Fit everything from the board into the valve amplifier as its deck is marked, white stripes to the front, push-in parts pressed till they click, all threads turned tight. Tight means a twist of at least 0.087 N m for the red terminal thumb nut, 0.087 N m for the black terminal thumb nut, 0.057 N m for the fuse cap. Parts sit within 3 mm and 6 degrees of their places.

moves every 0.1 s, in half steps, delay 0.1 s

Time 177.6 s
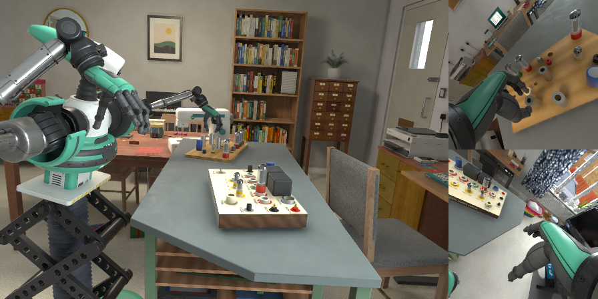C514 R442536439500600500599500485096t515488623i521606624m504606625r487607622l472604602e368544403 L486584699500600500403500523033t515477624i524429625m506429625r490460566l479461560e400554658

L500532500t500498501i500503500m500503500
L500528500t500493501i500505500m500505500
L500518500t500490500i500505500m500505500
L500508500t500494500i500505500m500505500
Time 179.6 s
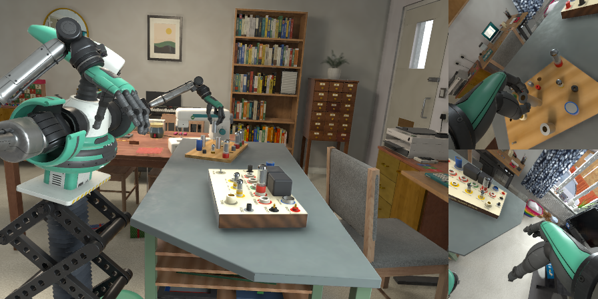C514 R442536439500600500599500485096t515488623i521606624m504606625r487607622l472604602e368544403 L490568673500600501406500535019t515469624i524435625m507436625r490458556l478459552e398555658

L517490389498514500500e504500499
L517490389498516500500
L515492389498516500500
L516494387498516500500
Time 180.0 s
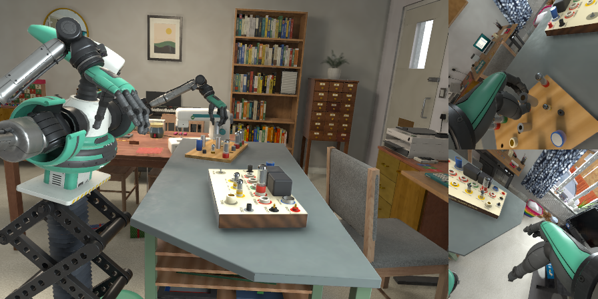C514 R442535439500600500599500485096t515488623i521606624m504606625r487607622l472604602e368544403 L494566649500600500411500545019t515469624i524435625m506436625r490457556l478458551e399555658

L517492389498514500500
L517492389500514502500
L517492389500516500500
L515492389498516500500
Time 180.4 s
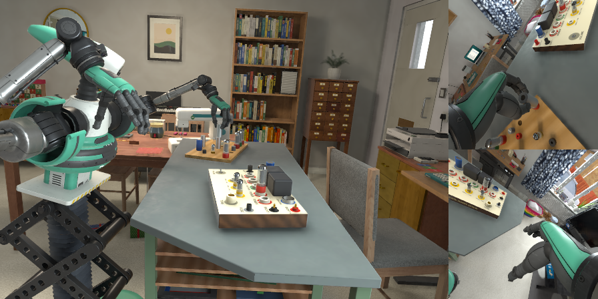C514 R442536439500600500599500485096t515488623i521606624m504606625r487607622l472604602e368544403 L498564625499600501416499554019t515469624i524435625m506436625r490457556l478458551e404550658

L515492389498514500500
L515492389498514500500
L517492389498514500500
L517492389500514500500e555460474
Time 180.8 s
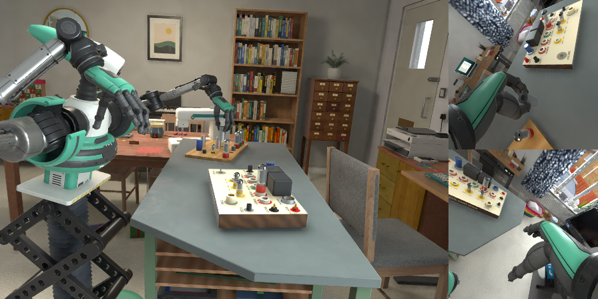C514 R442536439500600500599500485096t515488623i521606624m504606625r487607622l472604602e368544403 L501562601500600500423500563019t515469624i524435625m506436625r490457556l478458551e414544655

L515492389500516500500e556454470
L515490389498516500500
L517492389498514500500
L517492389498514500500
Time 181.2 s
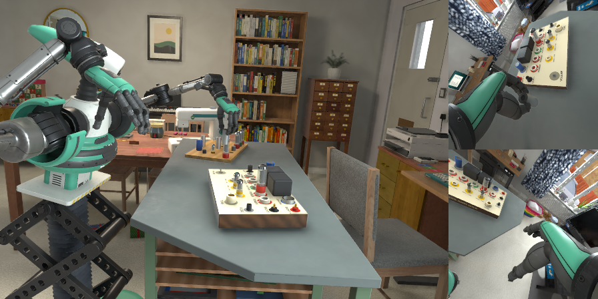C514 R442536439500600500599500485096t515488623i521606624m504606625r487607622l472604602e368544403 L505561577499600500431499572019t515469624i524435625m506436625r490457556l478458551e426535649

L517492389498514500500
L515492389498514498500e559464438
L515492389500516498500e554462432
L515492389500516500500
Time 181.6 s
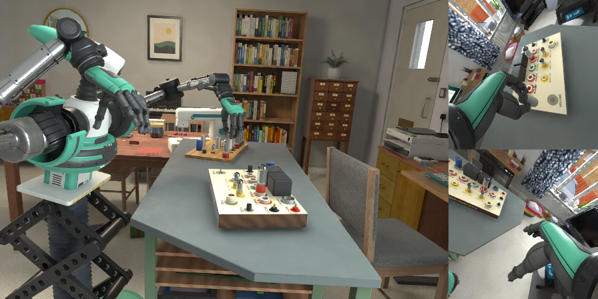C514 R442535439500600500599500485096t515488623i521606624m504606625r487607622l472604602e368544403 L509559553500600500439500579019t515469624i524435625m506436625r490457556l478458551e440527637

L515494389498514500500
L517496389498514498500
L517502391498514498500e544490414
L515508397498514500500e536492416
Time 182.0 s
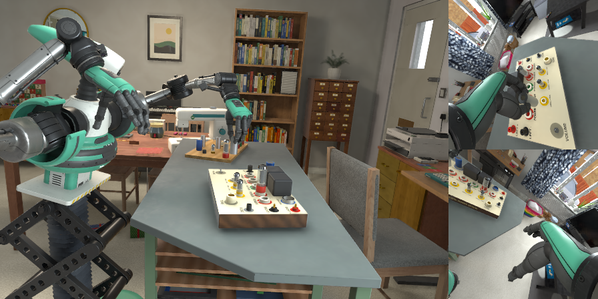C514 R442536439500600500599500485096t515488623i521606624m504606625r487607622l472604602e368544403 L512558529500600500448500585019t515469624i524435625m506436625r490457556l478458551e452523620

L514516413498512500500
L509522432498508500500
L507528461500504498500
L504528484500502498500
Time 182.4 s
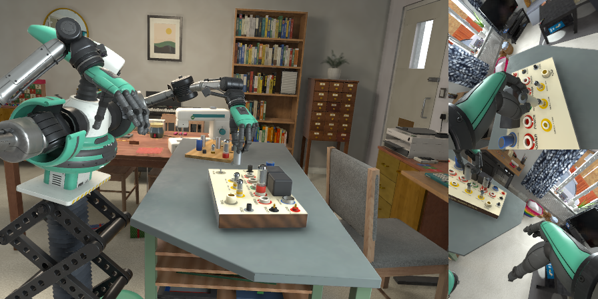C514 R442536439500600500599500485096t515488623i521606624m504606625r487607622l472604602e368544403 L515562511499600500455500589019t515469624i524435625m506436625r490457556l478458551e459523603

L500518498
L500506502498500500500
hold
hold
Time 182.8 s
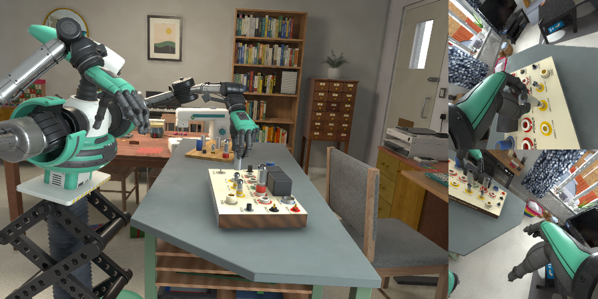C514 R442536439500600500599500485096t515488623i521606624m504606625r487607622l472604602e368544403 L515565510500600500455500589019t515469624i524435625m506436625r490457556l478458551e460525602

L498502502498500498500
L495506503
L496514501498500498500
L498524500
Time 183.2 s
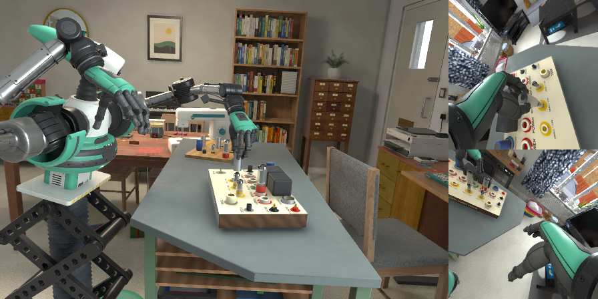C514 R442536439500600500599500485096t515488623i521606624m504606625r487607622l472604602e368544403 L515566510501600499455501589019t515469624i524435625m506436625r490457556l478458551e460525603

L500534500
L500540502e501508504
L500538502
L500530500
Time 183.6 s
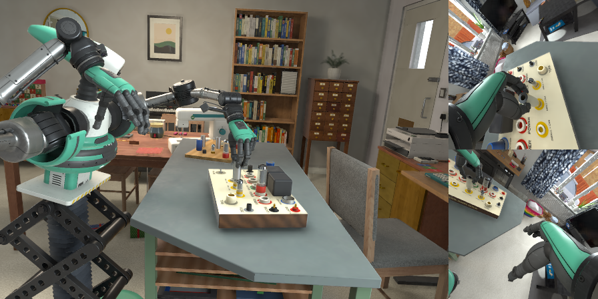C514 R442536439500600500599500485096t515488623i521606624m504606625r487607622l472604602e368544403 L515574510502600499455502589019t515469624i524435625m506436625r490457556l478458551e460527604

L500524500
L500514500
Lt502476491i498513496r500499500
hold
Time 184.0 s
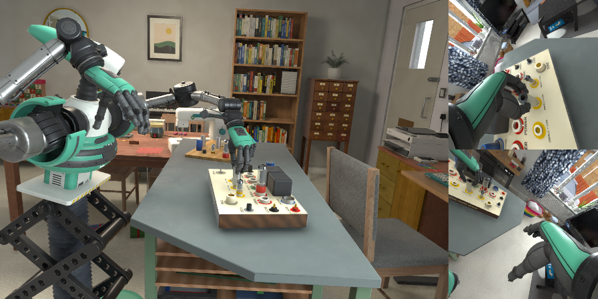C514 R442536439500600500599500485096t515488623i521606624m504606625r487607622l472604602e368544403 L515578510502600499455502590019t515469624i524435625m506436625r490457556l478458551e460529604

hold
L498500500
L498504500
L498508500
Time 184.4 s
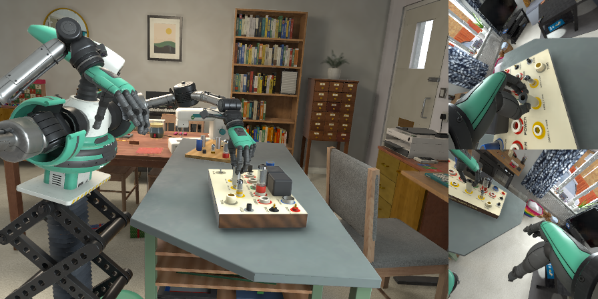C514 R442536439500600500599500485096t515488623i521606624m504606625r487607622l472604602e368544403 L515579510502600499455502590019t515469624i524435625m506436625r490457556l478458551e461529604

L500512500
L500514500
L500512500
hold
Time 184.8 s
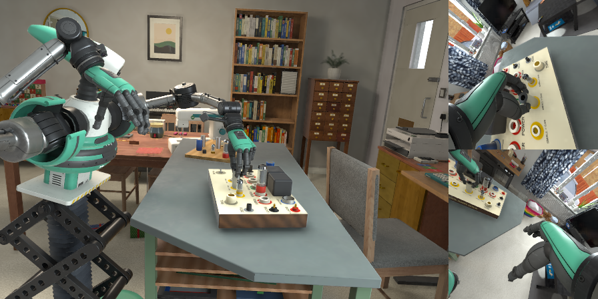C514 R442536439500600500599500485096t515488623i521606624m504606625r487607622l472604602e368544403 L515581510502600499455502590019t514469624i524435625m506436625r490457556l478458551e461530605

hold
hold
L500500500502500502500t502482494i499509497m499509496
L500498500t501494498i499503499m500503499
L500496500502500502500t500501500i500499500m500499500
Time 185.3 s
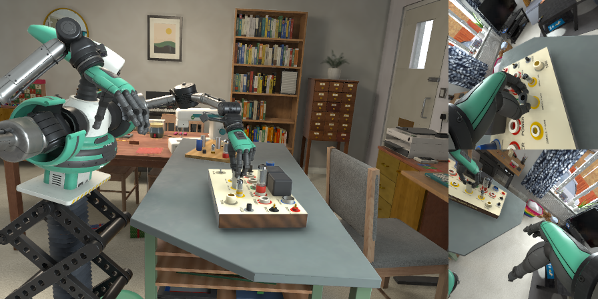C514 R442536439500600500599500485096t515488623i521606624m504606625r487607622l472604602e368544403 L515581510501600499455501589019t514469624i524435625m506436625r490457556l478458551e461530604

Lt500501500i500499500
Lt500501500i500498500m500498500
L500496500t500502500i500498500m500498500
L500494500t500503500i500497500m500497500
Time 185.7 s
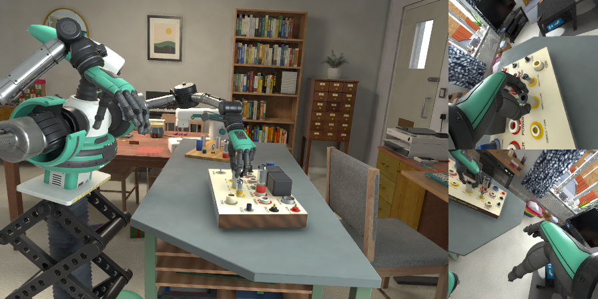C514 R442536439500600500599500485096t515488623i521606624m504606625r487607622l472604602e368544403 L515581510500600500455500590023t514472624i524433625m506434625r490457556l478458551e461530604

L500490498
L500486498i500499500r500501502l500501501
L502482498t501501500r500502506l501502505
L502480498t501501500r500502504l500501504
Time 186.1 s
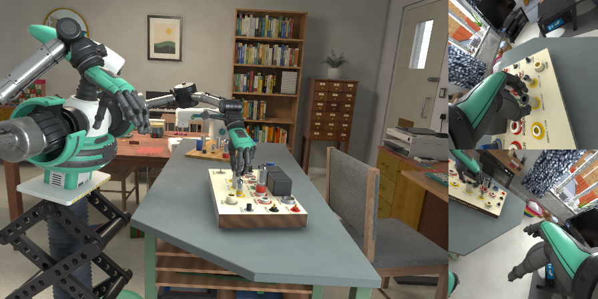C514 R442536439500600500599500485096t515488623i521606624m504606625r487607622l472604602e368544403 L515579510500600500455500589029t514474624i524431625m506431625r490457556l478459551e461530603

L502480500t501498500i499502500m500502500r500502508l501501507
L502484500t500496500i499504500m500505500
L500490498i500504500
Lt500497500i500504500m500505500
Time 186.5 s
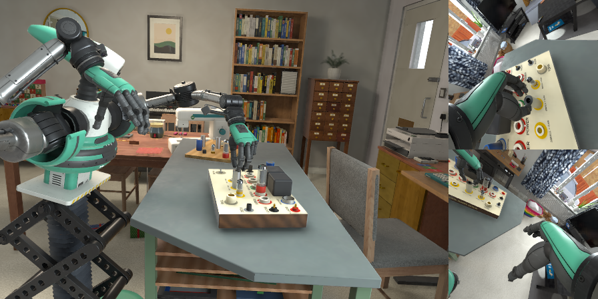C514 R442536439500600500599500485096t515488623i521606624m504606625r487607622l472604602e368544403 L515575510500600500455500589025t515473624i524433625m506433625r490460565l479461559e461529603

L500498500t500497500i500504500m500505500
Lt500497500i500504500m500505500
Lt500497500i500505500m500505500
Lt500497500i500505500m500505500
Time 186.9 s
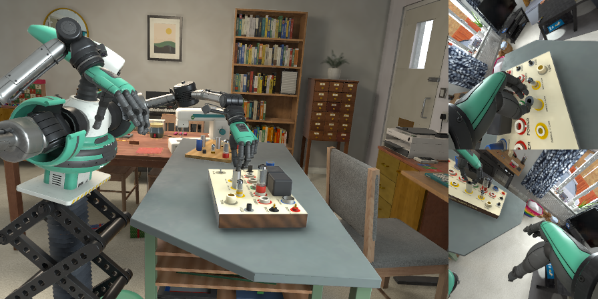C514 R442536439500600500599500485096t515488623i521606624m504606625r487607622l472604602e368544403 L515575510500600500455500589016t515469624i524438625m506439625r490460566l479461560e461528603

Lt500497500i500505500m500505500
Lt500497500i500505500m500505500
Lt500496500i500505500m500505500
Lt500496500i500505500m500504500
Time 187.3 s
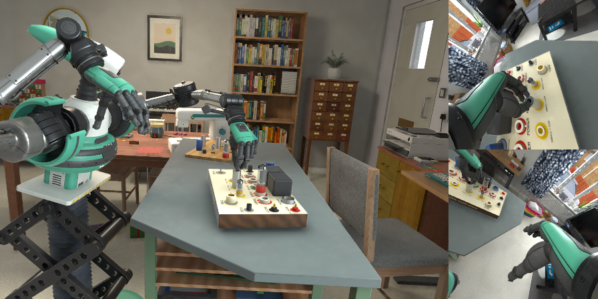C514 R442536439500600500599500485096t515488623i521606624m504606625r487607622l472604602e368544403 L515575510500600500455500589006t515466624i524444625m506445625r490460566l479461560e461528603

Lt500496500i500504500
L500502500t500496500i500503500
L500506500t500496500e500492500
L500510500t499496500e498496500
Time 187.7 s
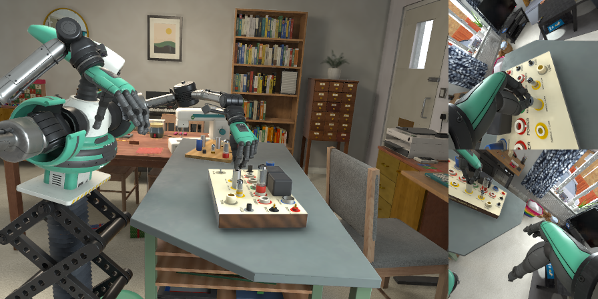C514 R442536439500600500599500485096t515488623i521606624m504606625r487607622l472604602e368544403 L515575510500600500455500589000t516461624i524449626m506449625r490460566l479461560e461528603

L498510500t500497499i499503499m500502499
L498512502t501488495i498507497m499506497r500499498l500500498
L500516502t502479491i497511495m499511494r500500497
L500520502t503476489i497512495m499511494r500500497l501500497
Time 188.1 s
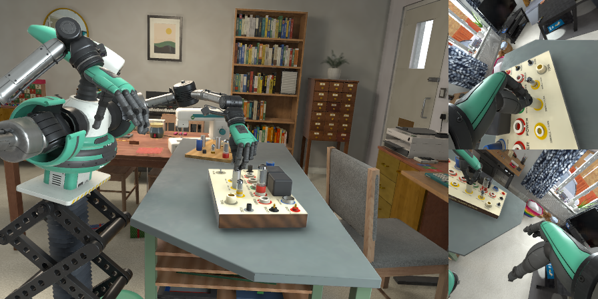C514 R442535439500600500599500485096t515488623i521606624m504606625r487607622l472604602e368544403 L515576510500600499455501589000t515459624i524450625m506450625r490460566l479461559e461528603

L500524500r500500497
L500528500i496510495r500500497l501499498
L500534500t502480491i495507496m498508495r500500497l500500498
L502538500r500500497l500500498
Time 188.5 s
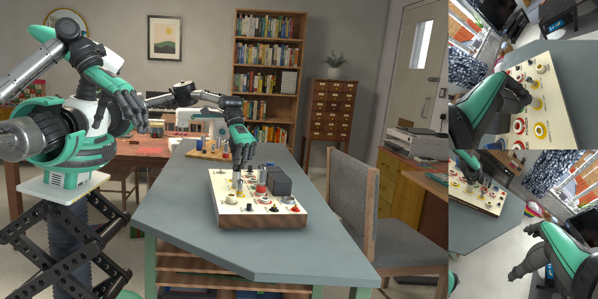C514 R441535439500600500599500485096t515488623i521606624m504606625r487607622l472604602e368544403 L515576510501600499455501589000t516456623i526453624m507452624r490460562l479460556e461528603

L502542502t503479490i495509496m498510495l500500498
L503546503r500499497l500499498
R509502498 L507504497502500500500i497510495l500499498
Li498510495l500499498
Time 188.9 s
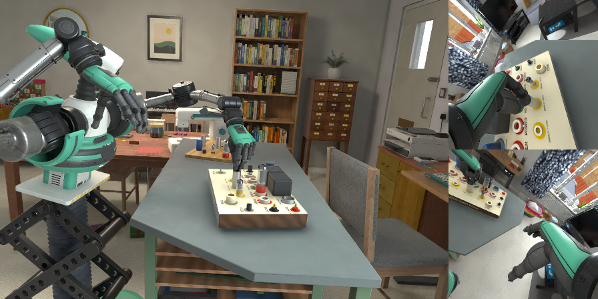C514 R441535440500600500599500485096t515488623i521606624m504606625r487607622l472604602e368544403 L515577510501600498455502589000t514456623i522452625m507452624r490460559l479460553e461529604

Lr500499499
Ll500499499
Lr500499499
Lr499499499
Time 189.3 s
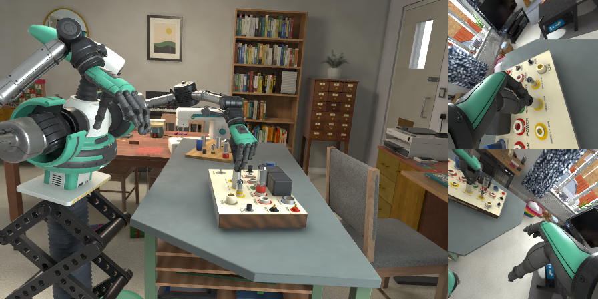C514 R442536439500600500599500485096t515488623i521606624m504606625r487607622l472604602e369544403 L516577510501600499455501589000t516456623i523451625m507452624r490459557l478459551e461529603

L500500500502500502500r499499499
L500486502t501486495i498507498m498505497r500499498l500499498
L498470510t501496498i500502499m498500499r500499498
L497458532500496500500t500501500i500501500m498498501r500499499l500500499
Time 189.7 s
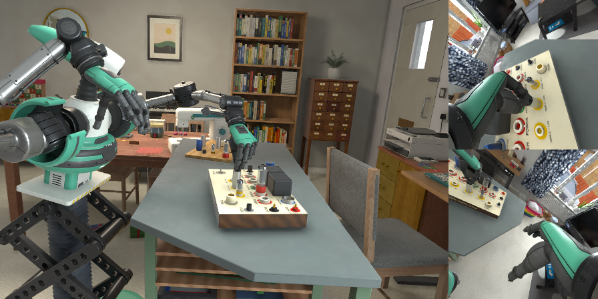C514 R442536439500600500599500485096t515488623i521606624m504606625r487607622l472604602e368544403 L515576510500600500455500589000t516456623i524450625m507452624r490457556l478458551e461529603

L495458556500492500500t500502499i500499500r500500501l500501501e478476544
L493468583500488500500t500506500i502490502m500492501r500502502
L491480601500486500500t500516501i502484502m500484501r500502505l501502505
L492492609502484500500t501521501i501477501m500480501r500502509l501503508
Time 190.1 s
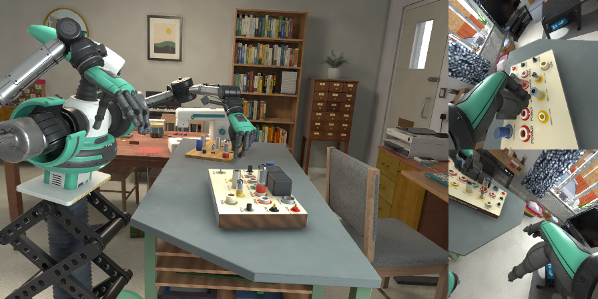C514 R442536439500600500599500485096t515488623i521606624m504606625r487607622l472604602e368544403 L514568521500600499450501587000t515460623i524450626m505449625r490458556l477458550e456525612

L491496611502484502500i500481499m500483500l501502505e453506580
L491502611500484502500t500508500i499491498e450512577
L491504611500484500500i499495498r500500502l501500502e446520574
L491508611502484500500m501499500r500500502e446526568
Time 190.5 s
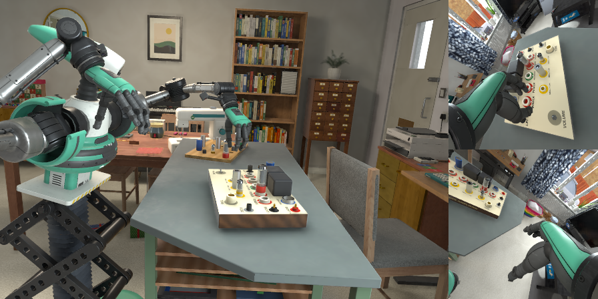C514 R442536439500600500599500485096t515488623i521606624m504606625r487607622l472604602e368544403 L512567544500600499440501580036t516479624i525429626m505427626r490460564l478461557e446527630

L493508611502484500500e443526561
R500500500 L493506611502484500500t500499501m501501500l500500501e440526556
L491506611502484500500t500499500l500500501
L491504611500484502500
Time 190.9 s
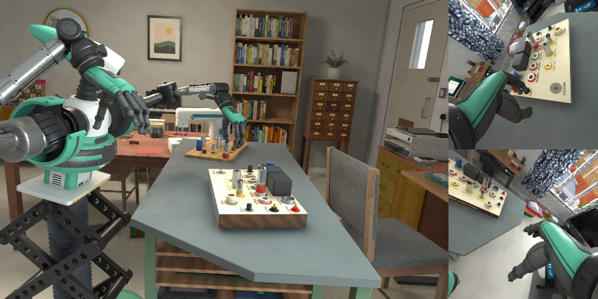C514 R442536439500600500599500485096t515488623i521606624m504606625r487607622l472604602e368544403 L510569569501600500431501572038t515480624i524427625m506426626r490460566l479461559e434533644

L491506611500484502500
L491508611502484500500
L491508611502484500500
L492508609502484500500
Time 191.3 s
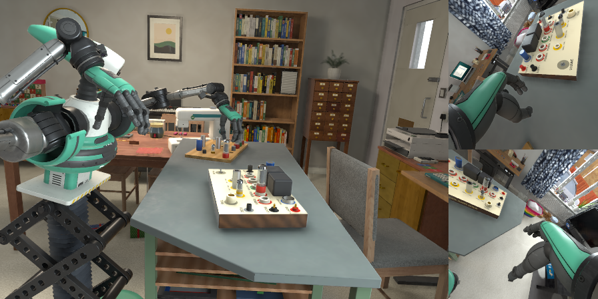C514 R442536439500600500599500485096t515488623i521606624m504606625r487607622l472604602e368544403 L508570592500600499423501564037t516479624i524427625m507427626r490460566l479461560e421540652

L491508611502484500500
L491506611500484500500
L491506611500484500500
L491506611502484500500
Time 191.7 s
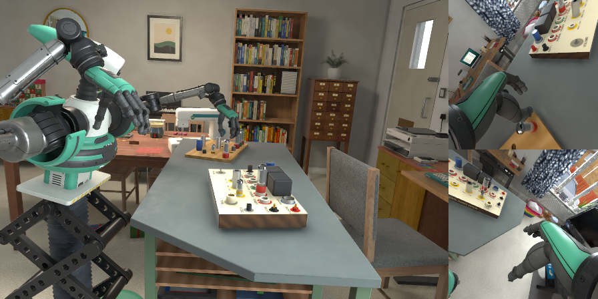C514 R442536439500600500599500485096t515488623i521606624m504606625r487607622l472604602e368544403 L506572616500600499416501554037t516479624i524427625m507427626r490460566l479461560e411547656

L493506609502484500500
L492508609500484500500i500501500e477516503
L491506611500484500500e485516501
L491506611502484500500e490512500
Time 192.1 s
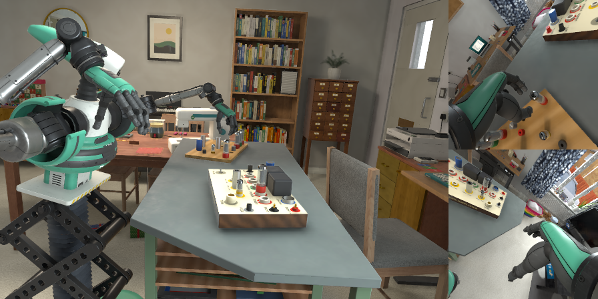C514 R442536439500600500599500485096t515488623i521606624m504606625r487607622l472604602e368544403 L504573640500600499410501543037t516479624i524427625m507427626r490460566l479461560e404550658

L493506611502484500500e494504499
L491508611502484500500e497502497
L492510609500484500500
L492516609500484500500
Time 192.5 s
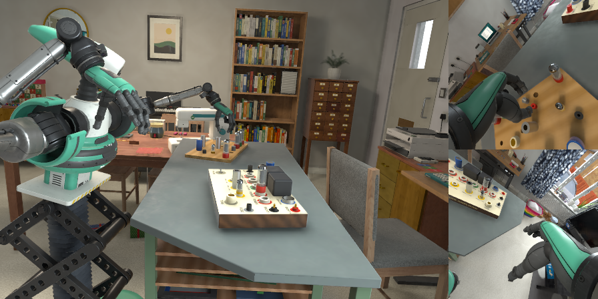C514 R442536439500600500599500485096t515488623i521606624m504606625r487607622l472604602e368544403 L502575664500600500405500532036t516479624i524428625m507427626r490460566l479461560e403552658

L494522607502484500500
L493532603502484498500
L495542593502486498500
L494552572502490500500
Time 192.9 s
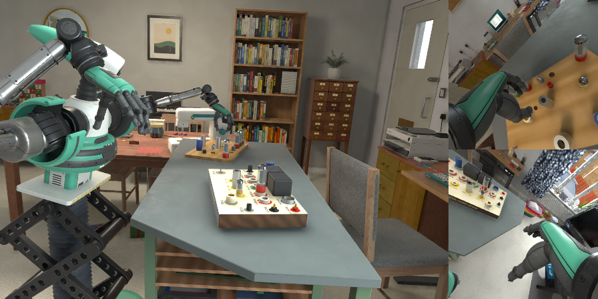C514 R442536439500600500599500485096t515488623i521606624m504606625r487607622l472604602e368544403 L500580687500600499402500521036t515479624i524428625m507427626r490460566l479461560e406550658

L498554547502492500500
L499548522
L501534506
L500516502
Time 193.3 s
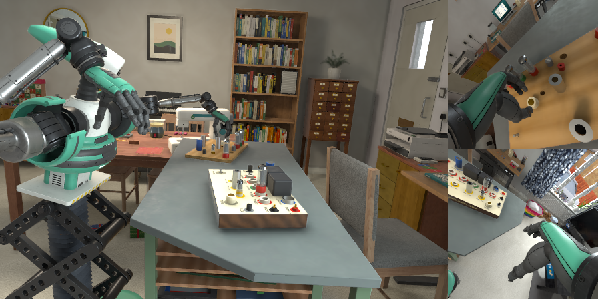C514 R442536439500600500599500485096t515488623i521606624m504606625r487607622l472604602e368544403 L499591698499600500401500515036t515479624i524428625m507427626r490460566l479461560e409549657

L500504500
hold
hold
L500506500
L498512500
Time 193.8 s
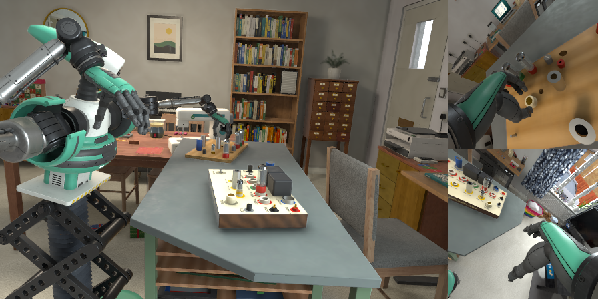C514 R442536439500600500599500485096t515488623i521606624m504606625r487607622l472604602e368544403 L499593699500600500401500515036t515479624i524428625m507427626r490460566l479461560e409549657

L498520500
L498524500t500498500i500502500m500503500
L500520500t500493500i500504500m500506500
L500512500t499491500i500504500
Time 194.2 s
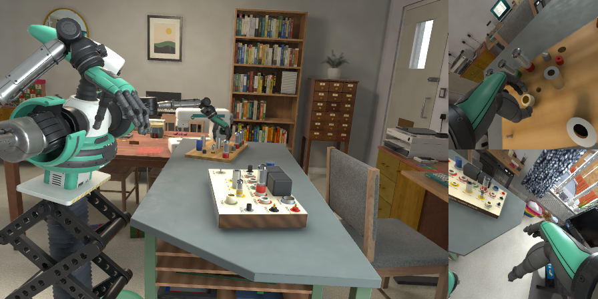C514 R442536439500600500599500485096t515488623i521606624m504606625r487607622l472604602e368544403 L499598699500600500401500515034t516478624i524429625m507429626r490460566l479461560e408550657

L500506498t499497500i500504500m500506500
L500504500t500502500i500504500m500501499
Lt500503500i500505500m500501499
Lt501494499i500501500m500504499
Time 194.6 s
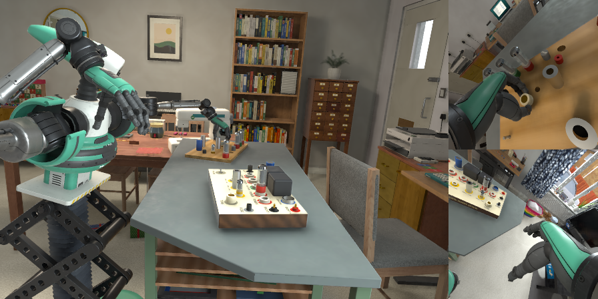C514 R442536439500600500599500485096t515488623i521606624m504606625r487607622l472604602e368544403 L499599698500600500401500515027t515475624i524434625m507433625r490460566l479461560e408550657

L500502500t502479495i499506498m499510497r500500498l500499498
Lt502474492i498508497m499512496r500500497l501500497
L500498500i498510497r500500497l501500497
L500484500t502477492i498511497m500513495r500500497l501499497
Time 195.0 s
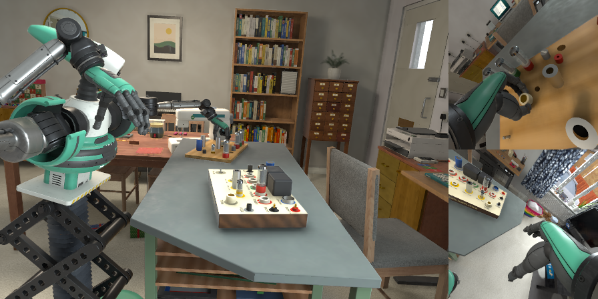C514 R442536439500600500599500485096t515488623i521606624m504606625r487607622l472604602e368544403 L499599698500600500401500515022t515472624i523434625m506434625r490460564l479461557e408550657

L501466496t502477492m500514495r500500497l501500498
L499446485500502500500t502476492i499512497r500500497l500500498
L498434473500504500500t502475491r500500497l500500498
L499432451500508500500t502474491i499512496m499514494l500500498
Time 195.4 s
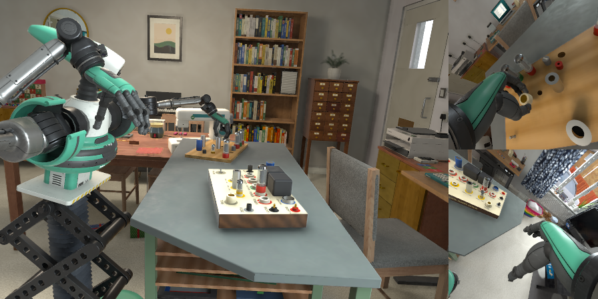C514 R442536439500600500599500485096t515488623i521606624m504606625r487607622l472604602e368544403 L499591697500600500401500516022t515472624i524435625m506435625r490460560l479461554e407550657

L502434429500512500500i498511496r500499497l500499498
L502446412500516500500t502472490i498512496m499515494e484512500
L500458402498518500500t502471489l500499499e485514501
L501472396498518502500m500515494r499499499l500499499e486512499
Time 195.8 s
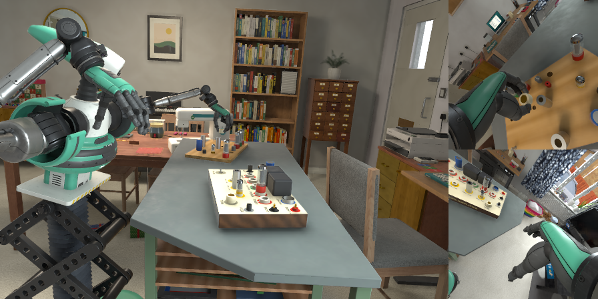C514 R442536439500600500599500485096t515488623i521606624m504606625r487607622l472604602e368544403 L500578681500600501403500525022t515472624i524436625m506435625r490459557l479459552e403551658

L502480394500518502500e489504502
L500488393500518502500e494506499
L500492393498518500500t502473490m499514494r500499499
L502490392498518500500
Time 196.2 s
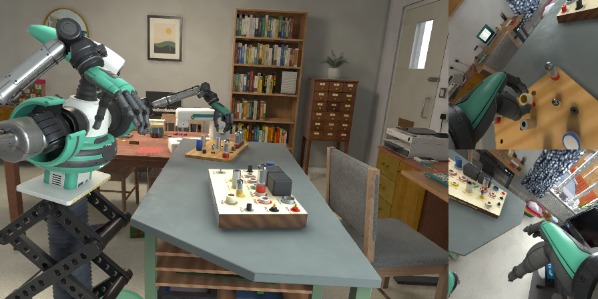C514 R442536439500600500599500485096t515488623i521606624m504606625r487607622l472604602e368544403 L500574658500600501407500538022t515472624i524436625m506435625r490458557l478459551e401553658

L502492392498518502500t501474491i498510497r500499499
L502492392498518502500
L500492393498518500500
L500492393498518500500
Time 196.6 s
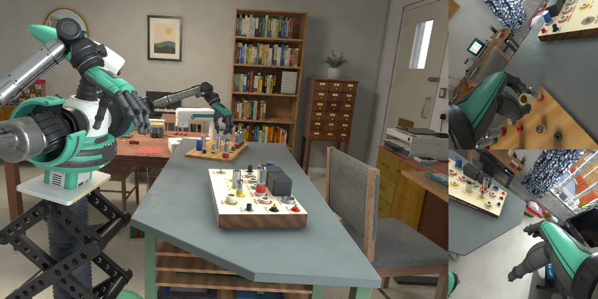C514 R442536439500600500599500485096t515488623i521606624m504606625r487607622l472604602e368544403 L500573635500600500413500550022t515472624i523435625m506435625r490457556l478459551e402552658

L500492393500518500500
L502492394500518500500
L502492394498518500500
L502490394498518500500
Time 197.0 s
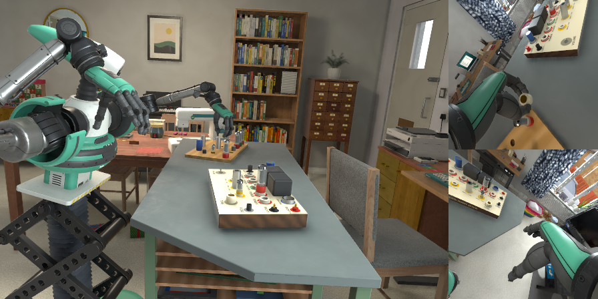C514 R442536439500600500599500485096t515488623i521606624m504606625r487607622l472604602e368544403 L501571612500600501421500561022t515472624i523435625m506435625r490457556l478459551e408548657

L502490394500518500500
L502492394500518500500e550468479
L500492393498518500500e549462474
L500494393498518500500
